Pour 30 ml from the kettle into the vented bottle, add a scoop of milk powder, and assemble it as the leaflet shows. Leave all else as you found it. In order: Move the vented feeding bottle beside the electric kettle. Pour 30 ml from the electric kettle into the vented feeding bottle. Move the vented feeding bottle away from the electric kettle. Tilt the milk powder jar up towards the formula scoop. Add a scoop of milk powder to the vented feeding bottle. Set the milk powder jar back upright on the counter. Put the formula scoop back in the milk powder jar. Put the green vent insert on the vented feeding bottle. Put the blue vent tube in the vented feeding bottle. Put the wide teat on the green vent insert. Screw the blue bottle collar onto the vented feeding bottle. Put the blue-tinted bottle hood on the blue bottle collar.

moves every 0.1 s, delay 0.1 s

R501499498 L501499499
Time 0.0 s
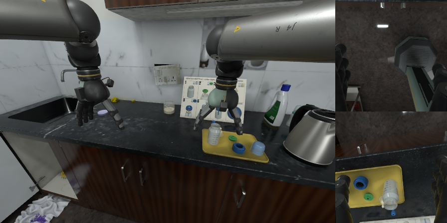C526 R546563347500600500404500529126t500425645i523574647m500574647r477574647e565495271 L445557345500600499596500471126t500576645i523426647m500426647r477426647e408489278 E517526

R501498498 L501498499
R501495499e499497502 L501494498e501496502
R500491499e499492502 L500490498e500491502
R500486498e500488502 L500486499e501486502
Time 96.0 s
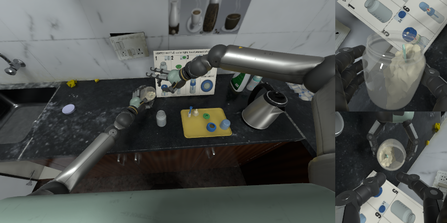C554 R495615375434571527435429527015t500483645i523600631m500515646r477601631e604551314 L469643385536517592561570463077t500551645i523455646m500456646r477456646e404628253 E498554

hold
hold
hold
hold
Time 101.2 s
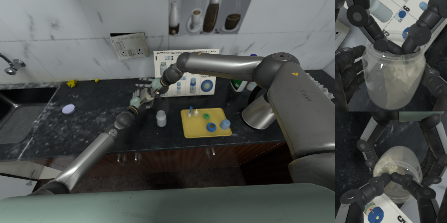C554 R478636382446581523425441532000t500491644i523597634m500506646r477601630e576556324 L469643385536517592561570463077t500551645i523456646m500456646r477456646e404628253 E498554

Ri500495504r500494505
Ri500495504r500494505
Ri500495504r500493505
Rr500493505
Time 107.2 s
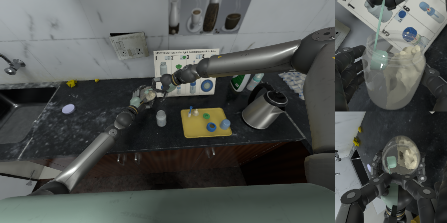C554 R483622380428563530558578475000t500492644i523587641m500506646r477578645e590539320 L469642385536518592561570463077t500551645i523456646m500456646r477456646e404628253 E498554

hold
hold
hold
hold
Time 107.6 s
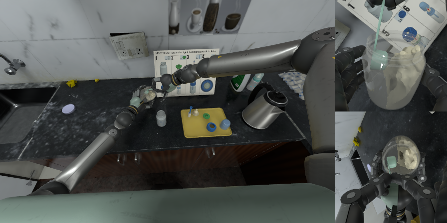C554 R483622380428563530558578475000t500492644i523587641m500506646r477578645e590539320 L469642385536518592561570463077t500551645i523456646m500456646r477456646e404628253 E498554

hold
hold
hold
hold
hold
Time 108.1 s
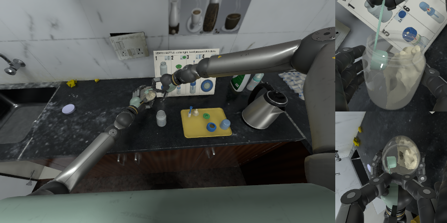C554 R483622380428563530558578475000t500492644i523587641m500506646r477578645e590539320 L469642385536518592561570463077t500551645i523456646m500456646r477456646e404628253 E498554

hold
hold
hold
hold
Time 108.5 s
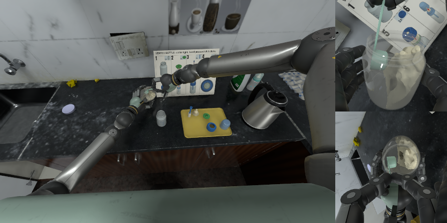C554 R483622380428563530558578475000t500492644i523587641m500506646r477578645e590539320 L469642385536518592561570463077t500551645i523456646m500456646r477456646e404628253 E498554

hold
hold
hold
hold
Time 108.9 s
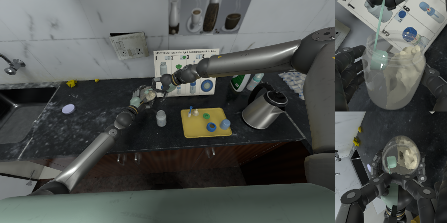C554 R483622380428563530558578475000t500492644i523587641m500506646r477578645e590539320 L469642385536518592561570463077t500551645i523456646m500456646r477456646e404628253 E498554

hold
hold
hold
hold
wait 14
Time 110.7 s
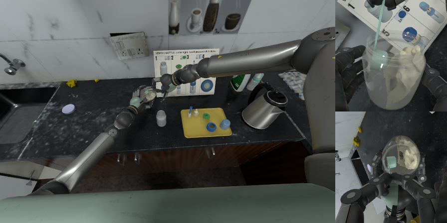C554 R483622380428563530558578475000t500492644i523587641m500506646r477578645e590539320 L469642385536518592561570463077t500551645i523456646m500456646r477456646e404628253 E498554

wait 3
R500500501499500496500
R499501502497500491500
R497503503495500487500 L500499499
R497505503495500485500
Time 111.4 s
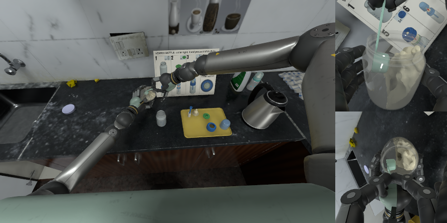C554 R483623381433568529563573473000t500492644i523587641m500506646r477578645e586537320 L469642385536518592561570463077t500551645i523456646m500456646r477456646e404628253 E498554

R498506503495501485500
R500507502495501487500
R500508501496500490500
R500509500497500493500
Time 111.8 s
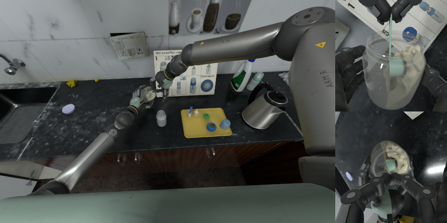C554 R483626383449583523576556467000t500492644i523587641m500506646r477578645e573532322 L469643385536518592561570463077t500551645i523456646m500456646r477456646e405628253 E498554

R498508500499500496500e487510504
R497508500500500497500e490513504
R497507500
R495505500500500500500
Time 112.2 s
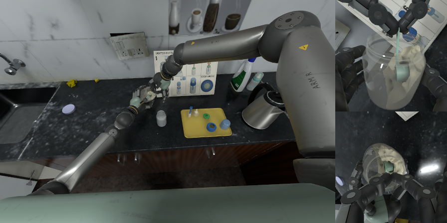C554 R482631383456587520580549466000t500492644i523587641m500506646r477578645e567534324 L469643385536518592561570463077t500551645i523456646m500456646r477456646e405628253 E498554

R496504501501500503500
R498503500502500506500
R501502499504500510500
R503500498506500514500
